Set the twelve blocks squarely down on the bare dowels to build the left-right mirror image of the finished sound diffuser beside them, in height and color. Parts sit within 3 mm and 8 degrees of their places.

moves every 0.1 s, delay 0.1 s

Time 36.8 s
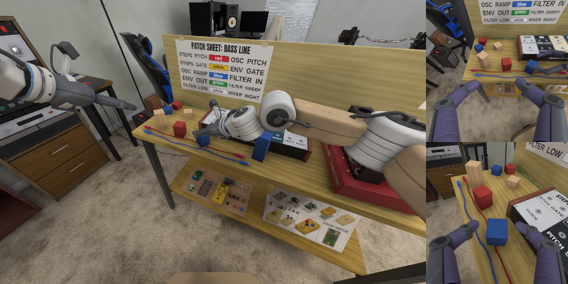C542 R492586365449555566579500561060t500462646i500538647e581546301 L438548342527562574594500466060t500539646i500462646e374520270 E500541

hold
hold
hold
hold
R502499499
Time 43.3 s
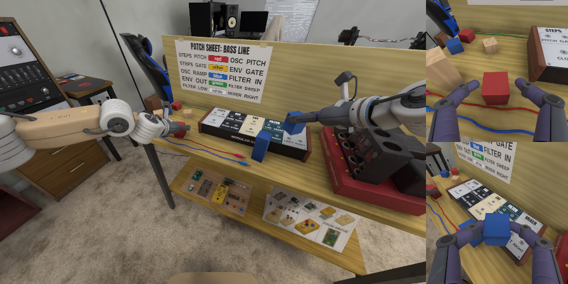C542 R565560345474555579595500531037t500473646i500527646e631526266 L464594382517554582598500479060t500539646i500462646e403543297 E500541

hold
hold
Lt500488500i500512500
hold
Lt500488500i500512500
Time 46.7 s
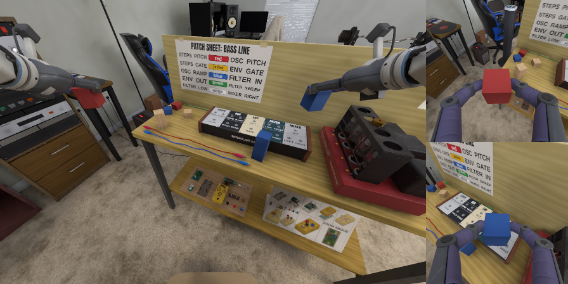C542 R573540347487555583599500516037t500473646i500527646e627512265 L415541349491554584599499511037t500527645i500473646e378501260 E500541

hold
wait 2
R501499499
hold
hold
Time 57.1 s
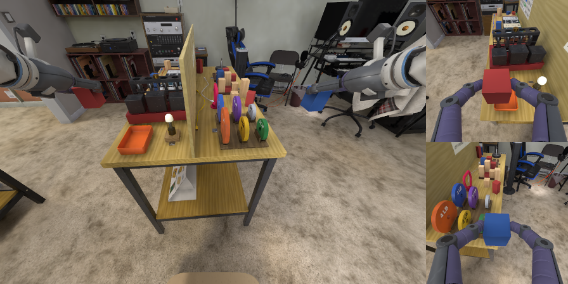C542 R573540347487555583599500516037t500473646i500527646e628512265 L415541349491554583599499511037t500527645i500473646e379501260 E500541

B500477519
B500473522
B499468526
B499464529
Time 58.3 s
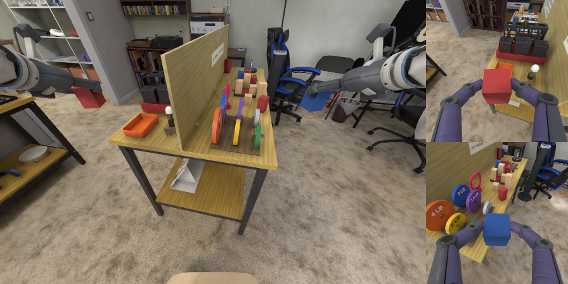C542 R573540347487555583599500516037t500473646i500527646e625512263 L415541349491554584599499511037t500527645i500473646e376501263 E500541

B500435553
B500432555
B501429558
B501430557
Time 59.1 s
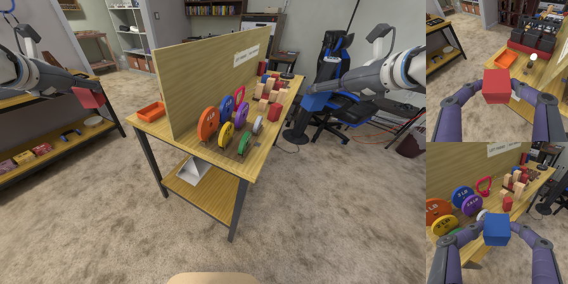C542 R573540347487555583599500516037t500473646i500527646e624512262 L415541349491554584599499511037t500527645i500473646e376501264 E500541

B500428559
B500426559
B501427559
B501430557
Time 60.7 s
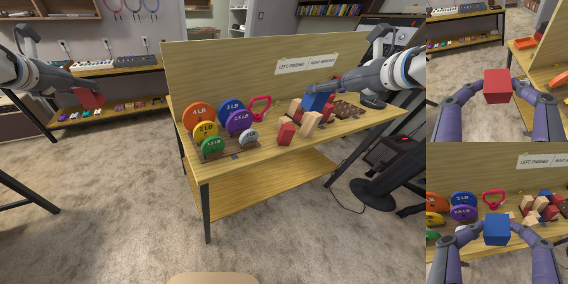C542 R573540347487555583599500516037t500473646i500527646e625512263 L415540349491554584599500511037t500528646i500474645e376501262 E500541

B499468526
B499473522
B500478518
B500483514
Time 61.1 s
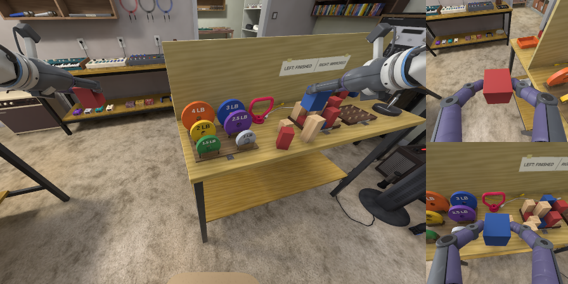C542 R573540347487555583599500516037t500473646i500527646e626512264 L415540349491554584599500511037t500528646i500474645e377501261 E500541

Lt500491498 B500487510
B499492506
hold
hold
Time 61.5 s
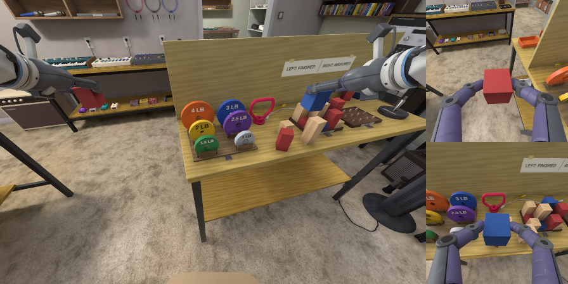C542 R573540347487555583599500516037t500473646i500527646e627512265 L415540348491554583599500511037t500528646i500474646e378501260 E500541

hold
hold
hold
hold
hold
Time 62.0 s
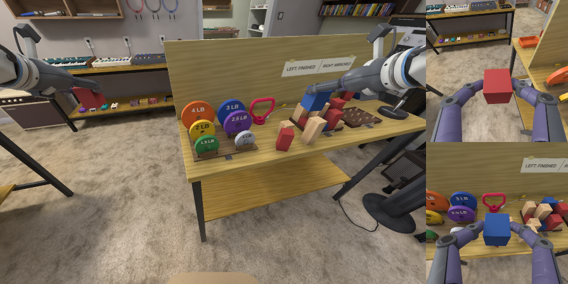C542 R573540347487555583599500516037t500473646i500527646e627512265 L415540349491554583599499511037t500528646i500474646e378501260 E500541

hold
B501497500
B502493499
B504487498
B506482498
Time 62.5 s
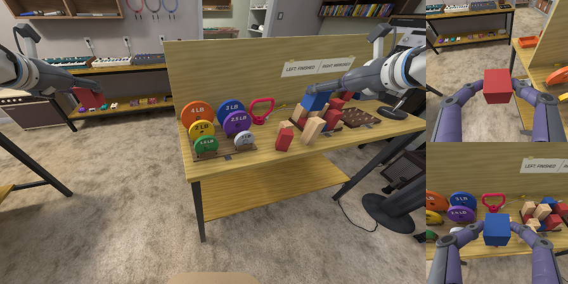C542 R573540347487555583599500516037t500473646i500527646e628512265 L415541349491554584599499511037t500528646i500474646e379501261 E500541

B508477498
B509472497
B510467496
B512462495
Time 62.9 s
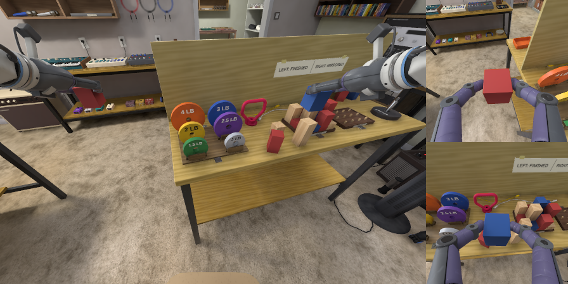C542 R573540347487555583599500516037t500473646i500527646e628512265 L415541349491554583599499511037t500528646i500474646e379501260 E500541

B513458495
B514454495
Li500511498 B516450494
B517447493
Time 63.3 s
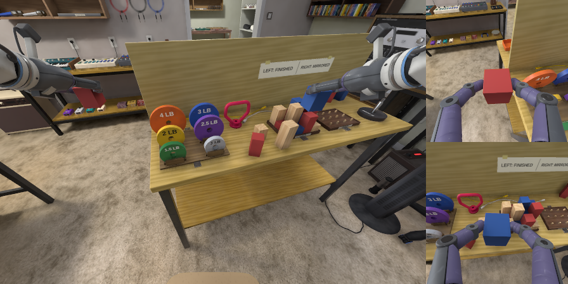C542 R573540347487555583599500516037t500473646i500527646e628512265 L415541349491554584599499511037t500528646i500474646e379501261 E500541

B518443493
B519439493
B520437493
B520434492
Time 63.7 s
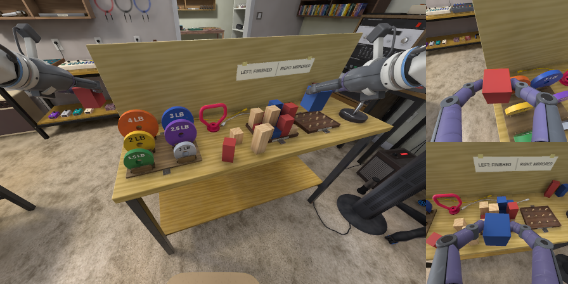C542 R573540347487555583599500516037t500473646i500527646e627512265 L415541349491554583599499511037t500527646i500473646e379501260 E500541

B521433492
B521433492
B522430492
B522430492
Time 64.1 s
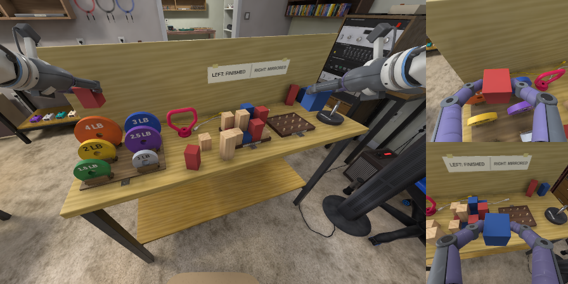C542 R573540347487555583599500516037t500473646i500527646e627512265 L415540349491554584599499511037t500527646i500473646e379501260 E500541

B522431492
B522429491
B521430492
B521433492
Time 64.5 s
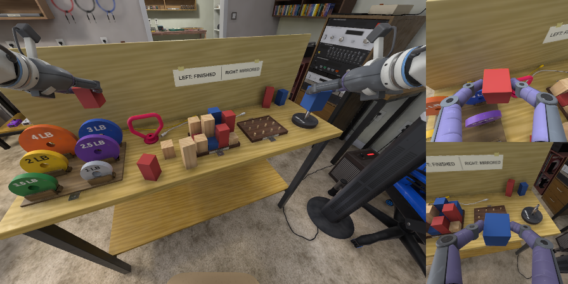C542 R573540347487555583599500516037t500473646i500527646e627512265 L415541349491554583599499511037t500527646i500473646e379501260 E500541

B521432492
B520435492
B520436493
B519439493
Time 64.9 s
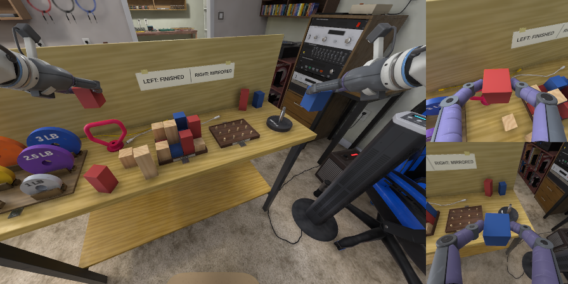C542 R573540347487555583599500516037t500473646i500527646e627512265 L415540348491554583599500511037t500527646i500473646e378501260 E500541

B518443493
B518445493
B516449494
B515452495
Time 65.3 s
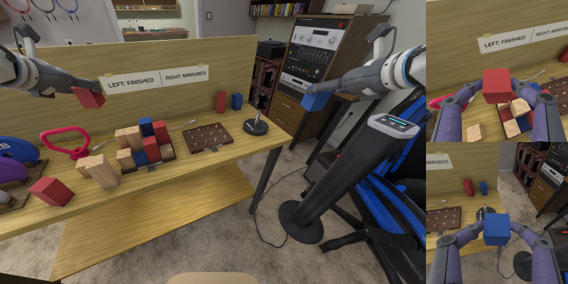C542 R573540347487555583599500516037t500473646i500527646e630512265 L415540348491554584599500511037t500527646i500473646e381501262 E500541

B514456495
B512461495
B510466496
B510470497
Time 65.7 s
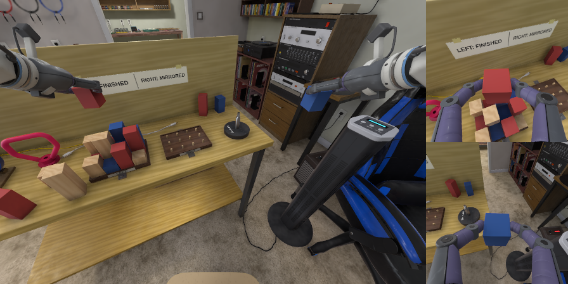C542 R573540347487555583599500516037t500473646i500527646e629512265 L415540348491554583599500511037t500527646i500473646e380501261 E500541

B508475497
B506481497
B505485498
B503491499
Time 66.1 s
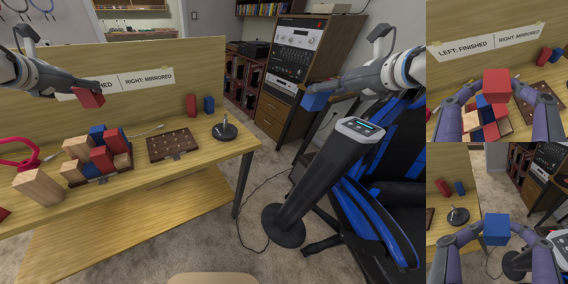C542 R573540347487555583599500516037t500473646i500527646e627512265 L415540348491554583599500511037t500527646i500473646e378501260 E500541

hold
hold
hold
hold
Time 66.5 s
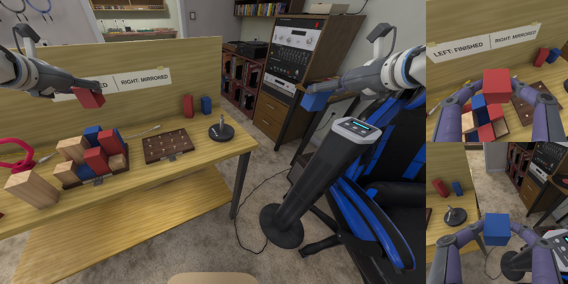C542 R573540347487555583599500516037t500473646i500527646e627512265 L415540348491554584599500511037t500527646i500473646e378501260 E500541

hold
L507505503500499500500
L514512508500497500500
L522520513500495500500
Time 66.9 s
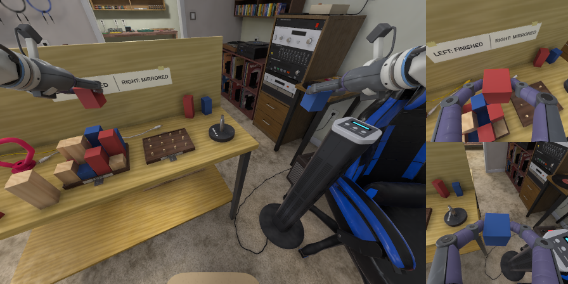C542 R573540347487555583599500516037t500473646i500527646e627512265 L416542349490554583599500512037t500527646i500473646e380501262 E500541

L528527517500494500500e542487533
L533532520500493500500e553490538
L535533522501492500500e557501541
L535534522501492500500e558512540
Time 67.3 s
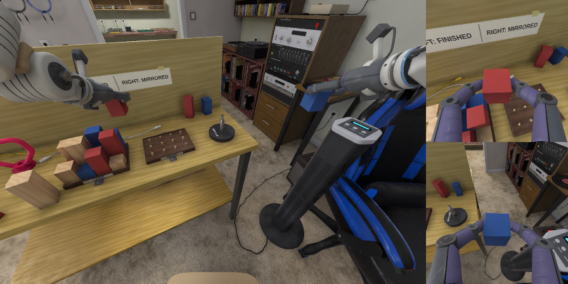C542 R573540347487555583599500515037t500473646i500527646e627512265 L426551356484555582598500519037t500527646i500473646e397496275 E500541

L535535522500492500500e558519536
L534534521500493500500e556524530
L534534521500493500500
L530532519501493500500
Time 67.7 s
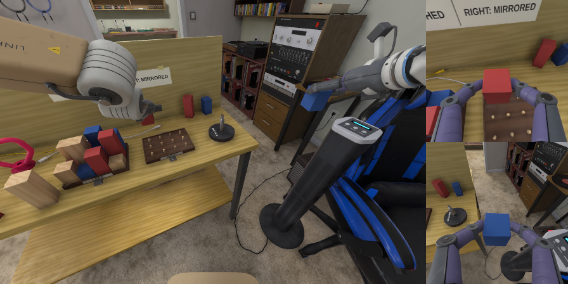C542 R573540347487555583599500515037t500473646i500527646e627512264 L443569367473555579595500532037t500527646i500473646e422503290 E500541

L526530516501494500500
L518524511500496500500
L510517506
L503508502
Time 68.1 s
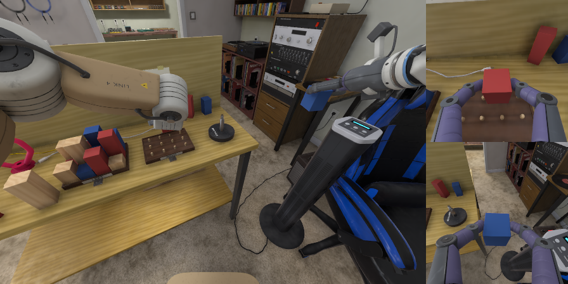C542 R573540347487555583599500515037t500473646i500527646e626512264 L454582374465555576591500541037t500527646i500473646e440516296 E500541

L500502500501500499500
hold
L499498499500500500500
hold
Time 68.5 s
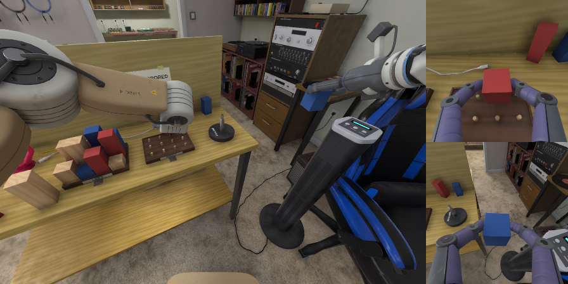C542 R573540347487555583599500516037t500473646i500527646e627512264 L455585375465554577591500541037t500527646i500473646e442518297 E500541

L498499498t500489497i500516495
L497504498t500481493i500527489
L496508499t500475490i500536484
L496509499t500475490
